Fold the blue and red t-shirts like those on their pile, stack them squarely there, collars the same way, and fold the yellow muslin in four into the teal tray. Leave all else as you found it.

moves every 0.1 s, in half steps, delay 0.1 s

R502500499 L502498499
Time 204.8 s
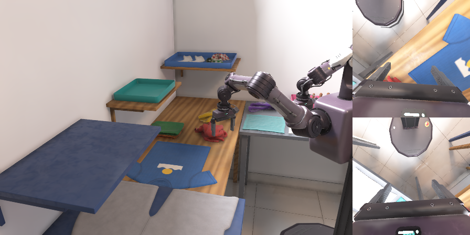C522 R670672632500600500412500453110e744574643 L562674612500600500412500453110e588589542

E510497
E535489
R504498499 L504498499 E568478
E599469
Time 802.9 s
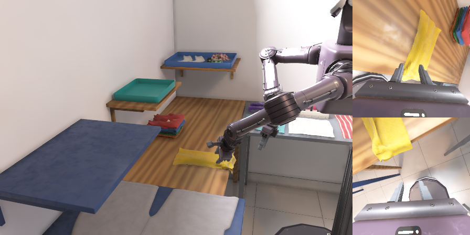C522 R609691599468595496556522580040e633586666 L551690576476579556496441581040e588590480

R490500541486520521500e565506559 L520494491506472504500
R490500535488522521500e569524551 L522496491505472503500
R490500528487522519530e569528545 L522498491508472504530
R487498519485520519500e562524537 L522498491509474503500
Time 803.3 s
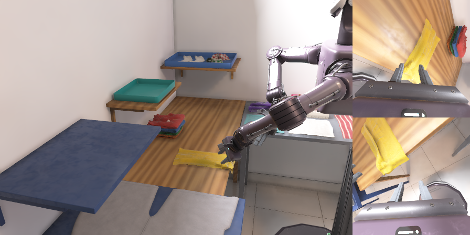C522 R607691608453588494563539567040e647588678 L555690574462576553480437575040e591592475

R489498512483520518500e552524523 L522498491509478503500
R490500508482520516500e546526519 L523498494514482504500
R489502504480518517500e540528512 L525500498518484503500
R489502504478518518500e538534507 L525502498520484502500
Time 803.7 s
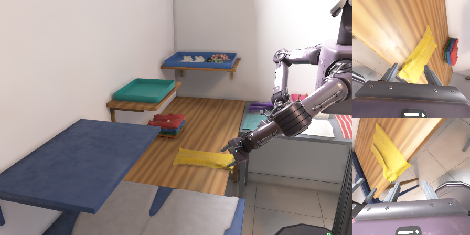C522 R604691611441580491566554551067e659594684 L560689573452570553470430565070e594596472

R489504506478518516500e535534503 L525504500520486502500
R489504506478518516500e532536500 L526504502518486503500
R489506506478518516500e528538495 L527504504518484505500
R492508502478518516500e527542491 L528506503520484504500
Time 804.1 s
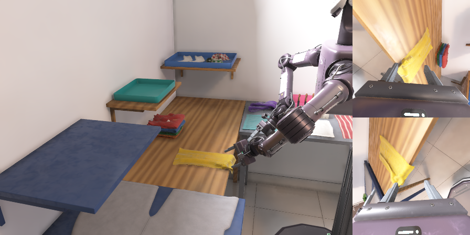C522 R602693612431571488565569532070e667601686 L565690573445562556464422551070e597601471

R492508502480520515500e523542488 L526508502520486502500
R493508504480520515500 L524508503518486503500
R493510504480518517500 L525510505518484505500
R494512502480518515500 L525512505520484504500
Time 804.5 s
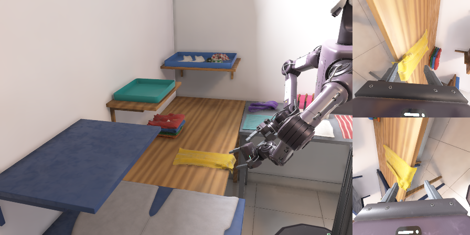C522 R600695613421561488560579511070e672609684 L570692574437552557461415535070e599608473

R495512504480518515500 L523510505520484502500
R492510502480518515500 L522510503518484503500
R494512502482518516500 L520512504516486505500e515546533
R492514501492514521500 L518514505514488512500
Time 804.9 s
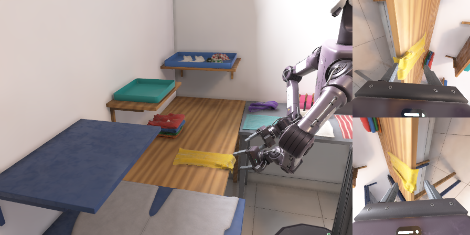C522 R598698614414550491550586490070e672617679 L575695575429543556460410518070e603619479

R491516499502512525500 L518516505511492520500e535558535
R490516495509510527500 L518520505507492523500e550562530
R490520489511510528500e513566435 L518524503506492523500e559562531
R489522487514510529500e524570425 L518528503506494523500e564560536
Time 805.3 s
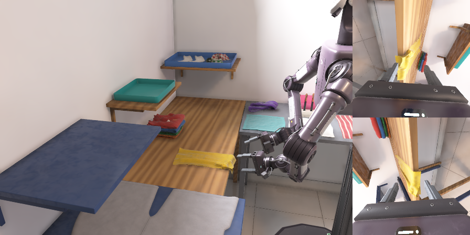C522 R595701613405533499532594488070e671628670 L578699576421528554472404508070e610631486

R493524485513510527500e525564421 L516530503506494523500e567556539
R493522483510508524500e523554421 L514528504505494522500e565548540
R493520485509506520500e520542426 L512524505504494518500e561538539
R495514491507506515500e514530441 L508518504504496513500e548528531
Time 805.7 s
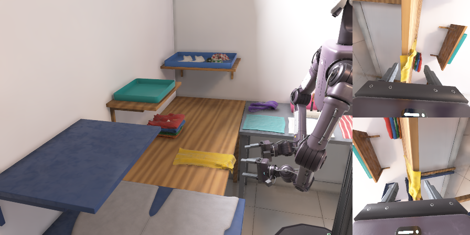C522 R593707610401513507513599495070e677642653 L582706577415512551488401504070e624643494

R498510494505504509500e510520459 L507512502502498508500e532518521
L504506499501498504500
R501500497501500502500
hold
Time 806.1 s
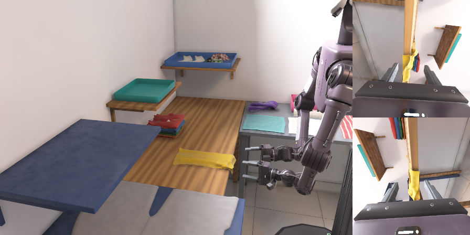C522 R593708609401507510507600498070e679647644 L582708577413506549494400502070e632647499

hold
hold
hold
R497502503500500500488 L499500503500500500488
R493504504 L495504504501500502500
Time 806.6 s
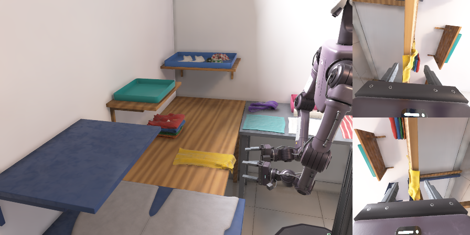C522 R593708609401507510506600498070e679647643 L582708577413507549493400502070e632647499

R489506504501500502500e506506485 L490506508e514506510
R485508505501500504500e508508479 L487508511499500504500e517508513
R483508507501500504500e501508479 L482510510499500504500e517508520
R479508507501500504500e495506478 L480510511501500504500e516508522
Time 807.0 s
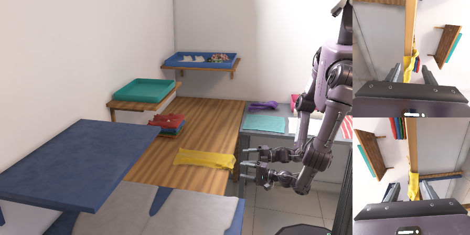C522 R589710610401505510504600498058e680648641 L580710579413504549496400502058e634648501

R476504510501500504500e493504479 L476506510501500504500e509504522
R475502508e493502483 L476502510
R475500508501500502500e490500489 L475500508501500502500
R477500507 L475498508
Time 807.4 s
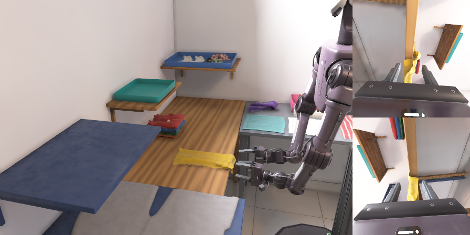C522 R584711612401502510502600499058e679649636 L574711581413502549498400501058e636649506

R477498507 L477498507
R479498507 L481498506
R485498505 L487498504
R492498502 L490498503
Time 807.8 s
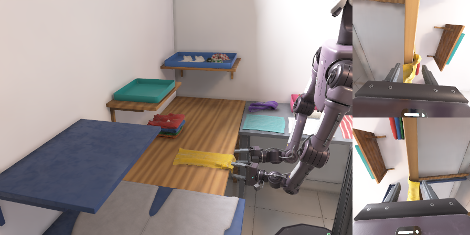C522 R579712614400502510502600499058e676649635 L569711583413502549499400501058e635649509

R498498501
R500498500
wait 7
R501498497500500500496 L499498498500500500496
R501496497500500500492 L499496498500500500492
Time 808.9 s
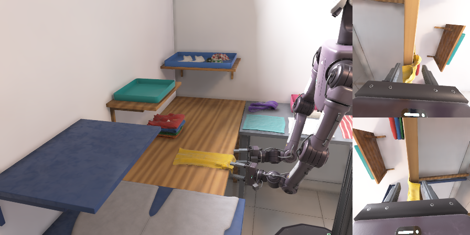C522 R578711614400502510502600499058e676649635 L568711583413502549498400501058e634649509

R501492497 L500492500
R504492499 L503490501
R506492498 L506492498
R510492497502500499496 L510492497500500500496
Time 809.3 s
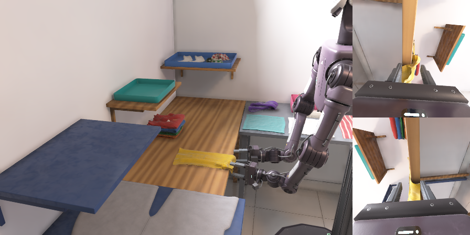C522 R578710614400502510502600499050e676648636 L568710583413502549498400501050e634649508

R511492496 L511492496
R511490496500500500496 L511490496500500500496
R510490497 L510490497
R508490498 L508490498
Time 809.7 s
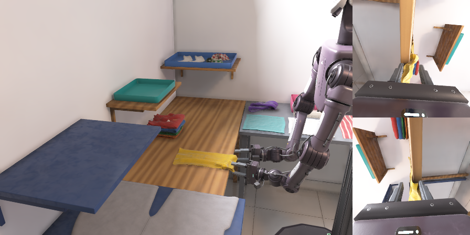C522 R580709613401502510502600500042e677648639 L570709583413502549498400501042e633648505

R506490498 L506488498
R504488499 L504488499
R502488499 L502490499
R500492500 L499492498501500502497
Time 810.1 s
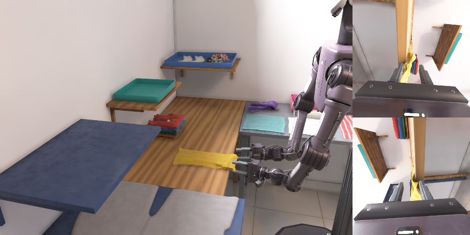C522 R581707613401502510502600500042e678647641 L571707582413502549498400501042e632648503

R498494501 L500492500
R498494501 L498494501
hold
hold
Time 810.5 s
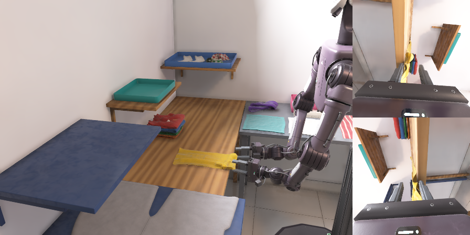C522 R580705613401502510502600500042e678647642 L570705582413501550499400501039e632648502

hold
hold
hold
R501500497
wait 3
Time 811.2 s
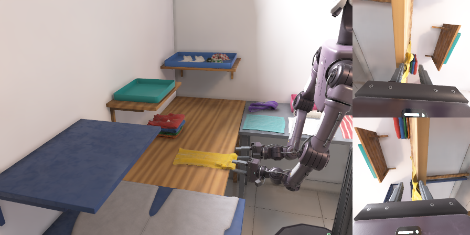C522 R580706613401502510502600500042e678647642 L570705582413502549499400501039e632648502

R502498499501500502494
R504498499 L500498500
R506500500 L499498503502500499500
R506500500 L497498503502500499497
R506500500498502501494 L496498501
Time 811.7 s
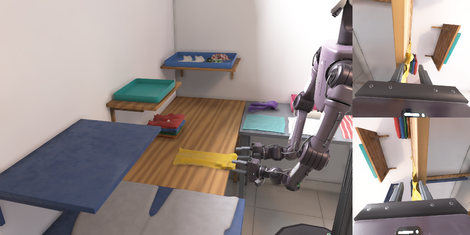C522 R581706613400502510502600500036e678647641 L570705583413501550498400500039e632648502

R508500498 L496498501
R508500498500500500500 L496500501
R506502498 L496500501
R504502499 L498500501
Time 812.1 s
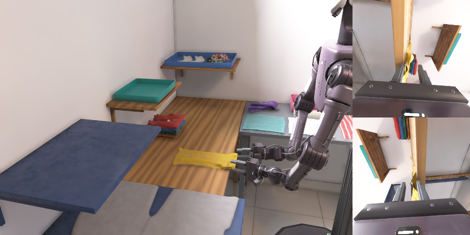C522 R582706613401502510501600499030e679648641 L569705583413501550498400500036e631648503

R504500499 L500500500
hold
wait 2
R500500500 L500500500500500500494
R498500501
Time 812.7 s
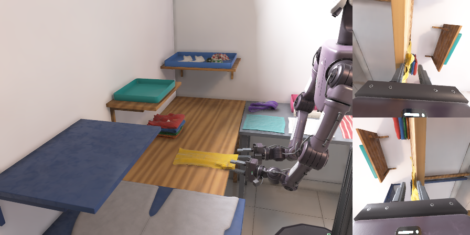C522 R582706613401502510502600499030e679648641 L568706583413501550498400500036e631648503

R496498499
R496498501
R494498502
R494498502 L501500497
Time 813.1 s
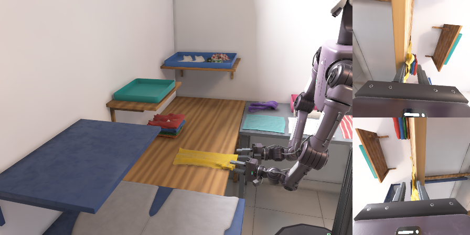C522 R581706613401502510502600499030e678648640 L568706583413502550498400500030e631648504

R494500502 L499502498
R494500502
R494498502
R494498502
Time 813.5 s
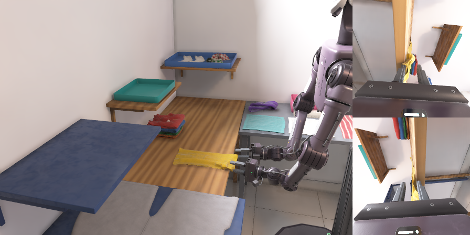C522 R580707613401502510501600499030e678648640 L568706583413501550498400500030e631648504

R496500501
R497500499500498500500 L500500500
hold
hold
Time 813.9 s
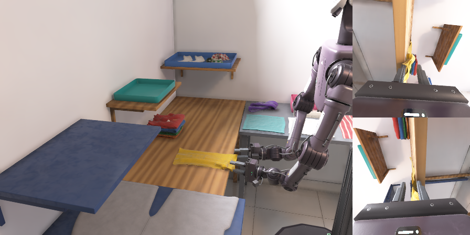C522 R579707614400502510502600499030e677648640 L568706583413501550498400500030e631648504

hold
R501500502500502500492 L501504502497500499492
R501502502500502500485 L501506502497500499485
R502504499 L500506500
R502506499 L500508500
